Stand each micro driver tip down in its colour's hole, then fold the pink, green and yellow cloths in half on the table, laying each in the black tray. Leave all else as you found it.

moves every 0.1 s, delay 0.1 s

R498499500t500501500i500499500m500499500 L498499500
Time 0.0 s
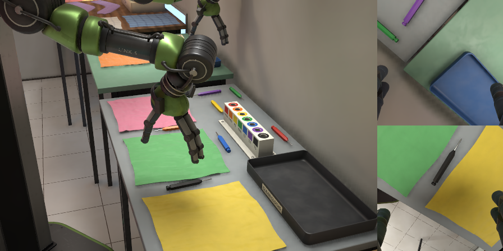C527 R491628464500600500584500446126t500425646i512574647m488574647e423547465 L519618654500600500416500554126t500575645i512426647m488426647e460560598

R499500500500498499500t500509500i500491500m500491500
R499501501500496498500t500512500i500488500m500488500
R500503502500492496500t500511499i500489499m500489499
R501506503501488495500t500510499i500490499m500490499
R502507503501484493500t500511500i500489500m500489500
R503508504501481493500t500512500i500488500m500488500
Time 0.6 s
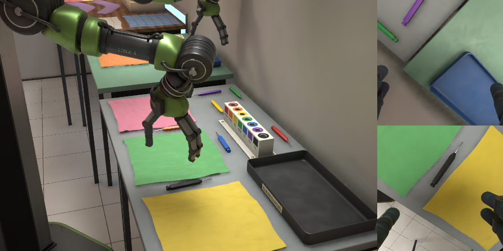C527 R491630465504600501589497454099t500441645i512557646m488557646e422548466 L519618654500600500416500554126t500575645i512426647m488426647e460560598

R502509505501479493500t500512500i500488500m500488500
R502509505501478493500t500512500i500488500m500488500
R501509506501477493500t500512500i500488500m500488500
R501508506500477493500t500512500i500488500m500488500
R501507506500477493500t500512500i500488500m500488500
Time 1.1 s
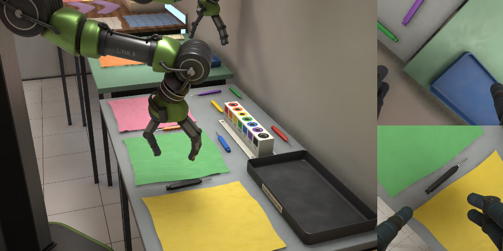C527 R493634467512599505598489482062t500460646i512539647m488539647e420550469 L519618654500600500416500554126t500575645i512426647m488426647e460560598

R500507505500477494500t500512500i500488500m500488500
R499507505500477495500t500512500i500488500m500488500
R499507505500477495500t500502500i500499500m500499500
R499506505500477495500t500509497i500493498m500493498 L499499499
R499506505500477495500t500504500i500496500m500496500
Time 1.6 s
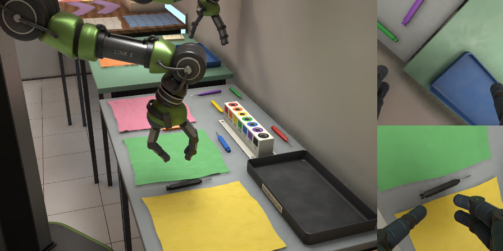C527 R494637470518598510597481513035t500474645i512526647m488526647e418553471 L519618654500600500416500554126t500575645i512426647m488426647e460560598

R499506505499477496500
R499506505499477496500t500499501i500500501m500500501
R499506504499477497500t500512496i500491497m500491497
R498505504499477497500t500501500i500499500m500499500
R498505503498476497500t500506498i500495499m500495499
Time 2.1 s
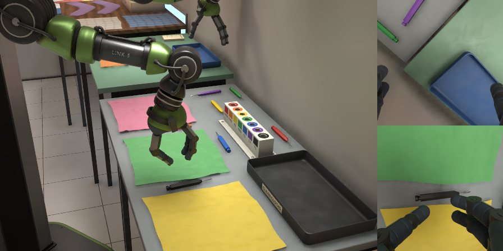C527 R494639472519597515587476543018t500483644i512518645m488518645e416555473 L519618653500600500416500554126t500575645i512426647m488426647e460560598

R498505503498476497500t500495502i500502501m500502501
R498505503498476497500i500502501m500502501
R498504503497477498500
R498504502497477498500
R498504502497477498500
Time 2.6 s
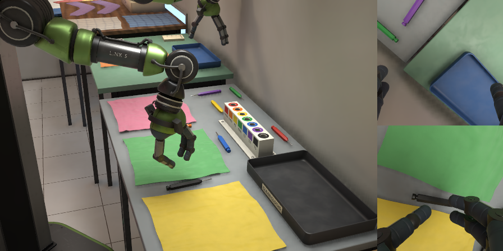C527 R494642473517597519567475569023t500479645i512520646m488520646e414557475 L519618653500600500416500554126t500575645i512426647m488426647e460560598

R498504501497477498500
R498504500496477498500
R498503500496477499500
R498503500495477499500
R498503499495477500500
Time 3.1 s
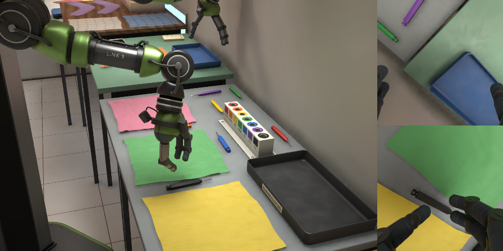C527 R494644474512597519541478588024t500479645i512520647m488520647e411559476 L519618653500600500416500554126t500575645i512426647m488426647e460560598

R498503499495477500500
R499502498494477500500
R499502498494477500500
R499501497494477500500
R499501497493478500500
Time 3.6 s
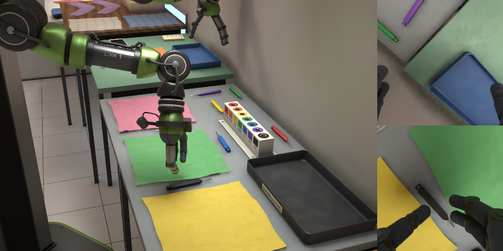C527 R494645473506599515511485598024t500479645i512520647m488520647e409560478 L519618653500600500416500554126t500575645i512426647m488426647e460560598

R499501496493478501500
R499501496492478501500
R500500496493479501500
R500499496493480501500
R500499496494483501500
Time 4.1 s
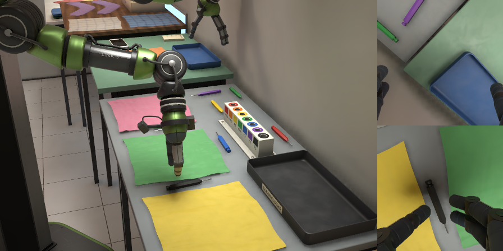C527 R494646471502600506481494598024t500479645i512520647m488520647e407562479 L519618653500600500416500554126t500575645i512426647m488426647e460560598

R499499497494487501500
R499499498496491501500
hold
hold
hold
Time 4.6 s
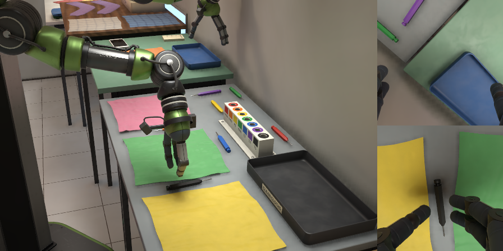C527 R494646470500600500467500594024t500479645i512520647m488520647e406562479 L519618653500600500416500554126t500575645i512426647m488426647e460560598

hold
hold
hold
R497499499
R497498499
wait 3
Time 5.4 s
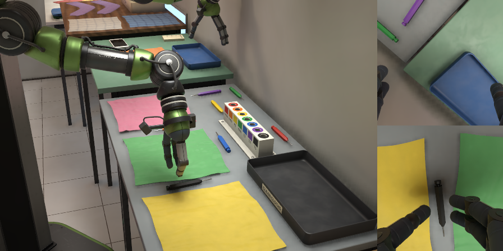C527 R494645470500600500466500594024t500479645i512520647m488520647e406563479 L519618653500600500416500554126t500575645i512426647m488426647e460560598

R499500500t500501500i500499500m500499500
R499503500t500502500i500498500m500498500
R499507500t500506498i500495499m500495499
R499512500500499499500t500503499i500498499m500498499
R499517500t500499500i500500501m500500501
R499520500i500501501m500501501
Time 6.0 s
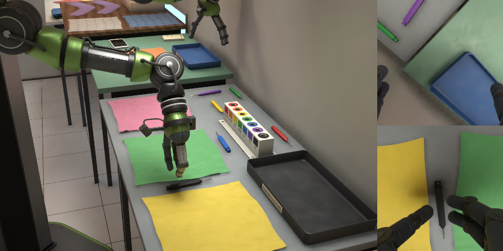C527 R494648470500600500466500594016t500483644i512517646m488517646e407562479 L519618653500600500416500554126t500575645i512426647m488426647e460560598

R499521500t500498501
R499518500
R499514500
R499507500500499500500
hold
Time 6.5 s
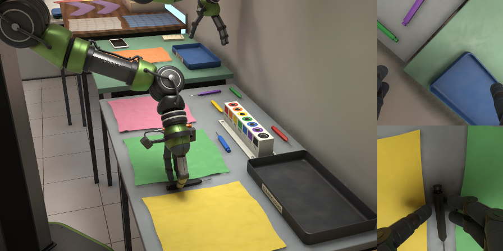C527 R494656470500600500466500594020t500481645i512518647m488518647e412558480 L519618653500600500416500554126t500575645i512426647m488426647e460560598

hold
hold
hold
R499500500
hold
R499500500
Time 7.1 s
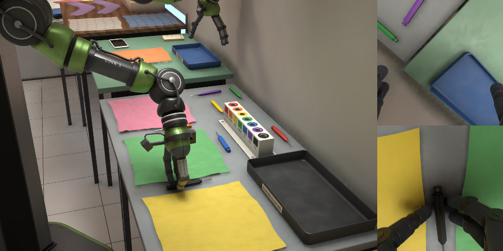C527 R494656470500600500465500594020t500481645i512518647m488518647e413557480 L519618653500600500416500554126t500575645i512426647m488426647e460560598

R498500500
R498501499
hold
hold
R498500500
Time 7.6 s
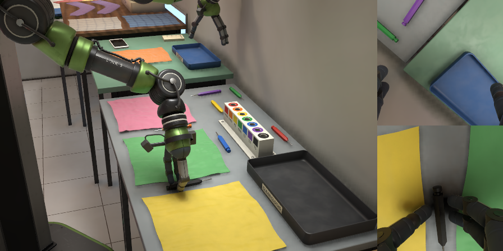C527 R494657470500600500465500594020t500481645i512518647m488518647e414556480 L519618653500600500416500554126t500575645i512426647m488426647e460560598

R498500500
R498500500
R498500500
R498501500
hold
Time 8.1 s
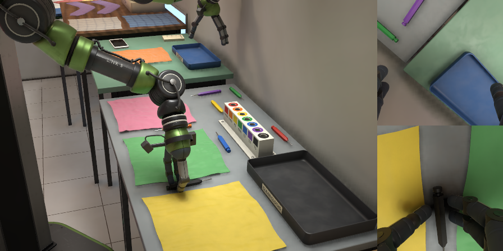C527 R494657470500600500465500594020t500481645i512518647m488518647e414556480 L519618653500600500416500554126t500575645i512426647m488426647e460560598

R498499500
hold
hold
hold
hold
hold
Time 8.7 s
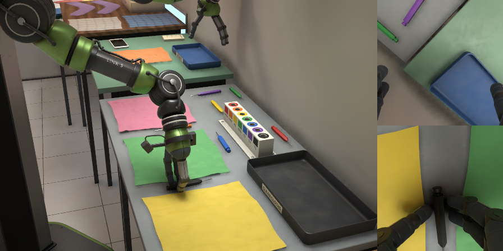C527 R494657470500600500465500594020t500481645i512518647m488518647e414556480 L519618653500600500416500554126t500575645i512426647m488426647e460560598

Rt500504501i500495500m500495500
Rm500494500
Rt500505500i500494500m500494500
Rt500507500i500494500m500494500
R498499500t500504499i500494499m500494499
Rt500504498i500497498m500497498
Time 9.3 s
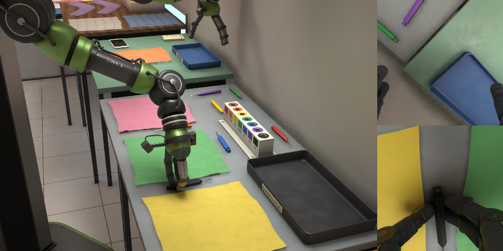C527 R494657470500600500465500594010t500485647i512512648m488512648e414556480 L519618653500600500416500554126t500575645i512426647m488426647e460560598

Rt500507496i500496497m500495497
Rt500507497i500496498m500496498
Rt500508498i500495499m500495499
Rt500507498
hold
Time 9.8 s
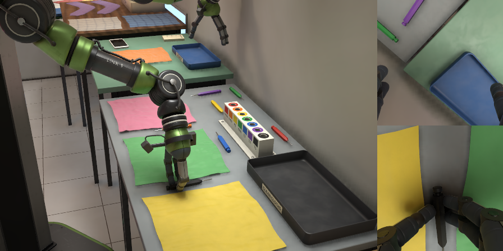C527 R494657470500600500465500594009t500486646i512512647m488512647e414556480 L519618653500600500416500554126t500575645i512426647m488426647e460560598

Ri500494498m500494498
hold
R498498500
R498496500
R498493500
R498490499
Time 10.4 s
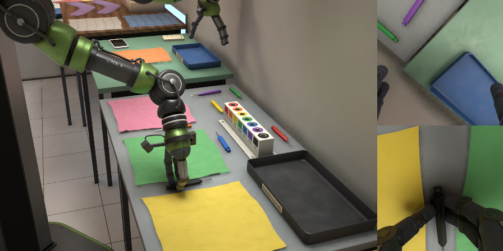C527 R494657470500600500465500594008t500486646i512512647m488512647e413557480 L519618653500600500416500554126t500575645i512426647m488426647e460560598

R498487499
R498485499
R499483500
R498483500
R499483500
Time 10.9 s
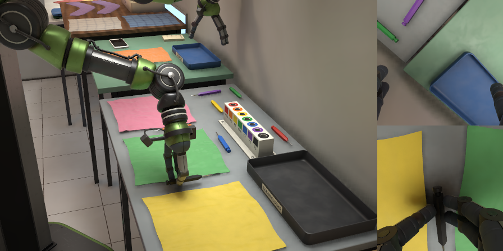C527 R494652470500600500465500594008t500486646i512512647m488511647e409561479 L519618653500600500416500554126t500575645i512426647m488426647e460560598

R498485500
R498487500
R499489500
R498492500
hold
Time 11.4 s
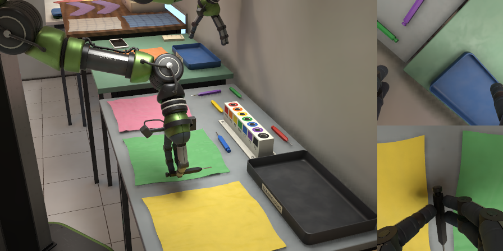C527 R494647470500600500465500594008t500487646i512512647m488511647e406562479 L519618653500600500416500554126t500575645i512426647m488426647e460560598

hold
hold
R499499499
hold
hold
hold
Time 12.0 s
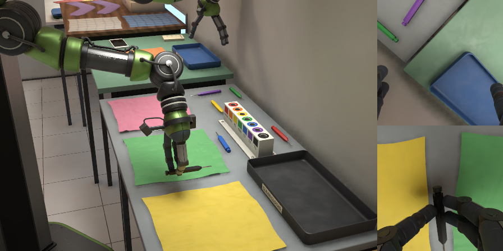C527 R494646470500600500465500594007t500487645i512511647m488511647e406563479 L519618653500600500416500554126t500575645i512426647m488426647e460560598

hold
hold
hold
hold
hold
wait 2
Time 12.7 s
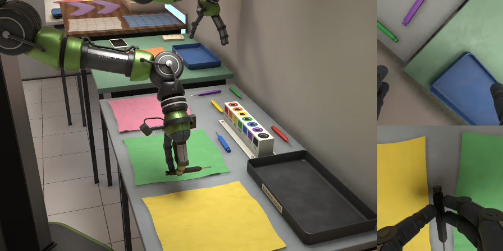C527 R494646470500600500465500594006t500488645i512511647m488510647e406563479 L519618653500600500416500554126t500575645i512426647m488426647e460560598

hold
R498501500t500504499i500494498m500495498
R498503500
R499506500
R499509500t500505498m500497499
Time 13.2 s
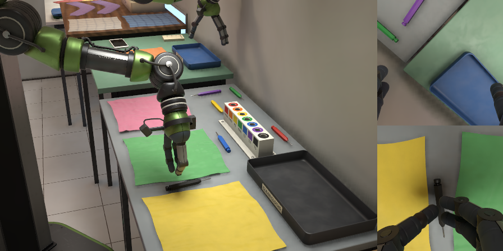C527 R494647470500600500465500594000t500491645i512506645m488506645e406562479 L519618653500600500416500554126t500575645i512426647m488426647e460560598

R499511500t500505498i500498499m500497499
R498511500t500502501i500498501m500498501
Rm500499502
Rt500501502
Rt500503499i500498499m500497499
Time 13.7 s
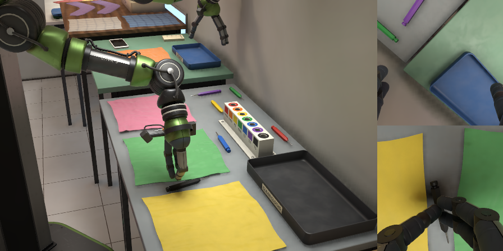C527 R494651470500600500465500594000t500494646i512505646m488505647e408561479 L519618653500600500416500554126t500575645i512426647m488426647e460560598

Rt500509496i500493497m500493497
Rt500510495i500492497m500491496
Rt500508496i500494497m500494497
Rt500500499i500501499m500501499
Rt500490500i500510500m500510500
Rt500485501i500514501m500514501
Rm500513501
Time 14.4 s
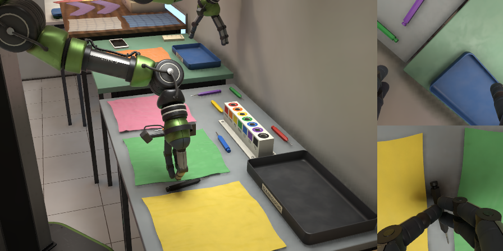C527 R494651470500600500465500594005t500488644i512510646m488510646e408561479 L519618653500600500416500554126t500575645i512426647m488426647e460560598

hold
hold
Rm500501500
Ri500501500
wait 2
Rt500499501i500501501m500501501
Rt500489503i500511503m500511503
Rt500473505i500530505m500530505
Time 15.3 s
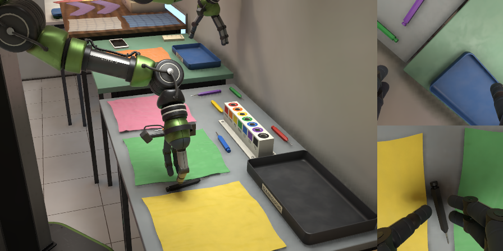C527 R494651470500600500465500594022t500480646i512519647m488519647e408561479 L519618653500600500416500554126t500575645i512426647m488426647e460560598

Rt500455502i500544502m500544502
Rt500457497i500543497m500543497
Rt500471495i500529495m500529495
Rt500486496i500514496m500514496
hold
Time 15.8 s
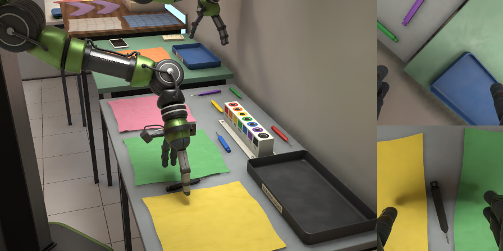C527 R494651470500600500465500594126t500428647i512571648m488571648e408561479 L519618653500600500416500554126t500575645i512426647m488426647e460560598

Ri500502499m500502499
Rt500505499i500495499m500495499
Rt500512500i500489500m500488500
R499499500500499500500t500511500i500489500
R499499499500498500500t500511499i500490499m500490499
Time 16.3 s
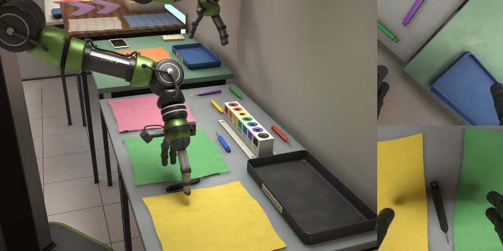C527 R494651470500600500465500594111t500435646i512563647m488563647e408561479 L519618653500600500416500554126t500575645i512426647m488426647e460560598

R499500499500497500500t500511499i500490499m500490499
R499500499500497500500t500511500i500489500m500489500
R498500499500497500500t500513500i500488500m500488500
R498500499500497500500t500513496i500488497m500488497
R498500499500497500500t500512492i500488493m500488493
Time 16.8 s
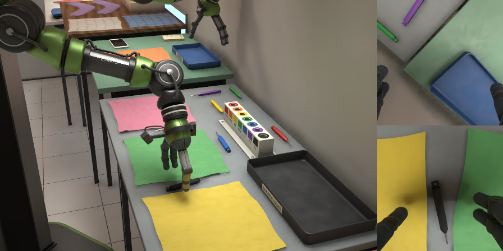C527 R494651470500600500461500592075t500454645i512546646m488546646e408561479 L519618653500600500416500554126t500575645i512426647m488426647e460560598

R499500499500497500500t500514485i500487486m500487486
R499500499500497500500t500512488i500488487m500488487
R499500499500496500500t500511492i500490491m500490491
Rt500510497i500490496m500490496
R499500499500497499500t500506499i500494499m500494499
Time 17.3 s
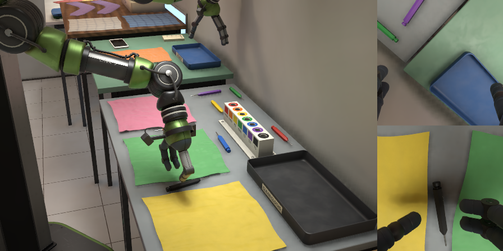C527 R494652470499600500457500590038t500472630i512527631m488527631e407562479 L519618653500600500416500554126t500575645i512426647m488426647e460560598

R499500499500497499500t500505500i500495500m500495500
Rt500505500i500495500m500495500
R498500500500498500500i500495500m500495500
Rt500502499i500498500m500498500
R498499500t500501500
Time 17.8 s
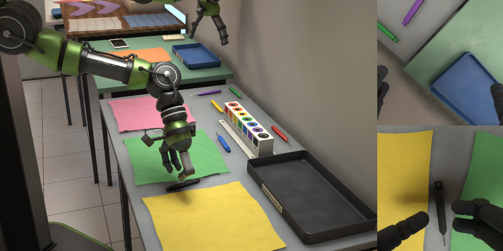C527 R494652470500600500454500589024t500479629i512520630m488520630e406562479 L519618653500600500416500554126t500575645i512426647m488426647e460560598

Ri500499500m500499500
hold
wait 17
R499507500
R499515500
R499521499
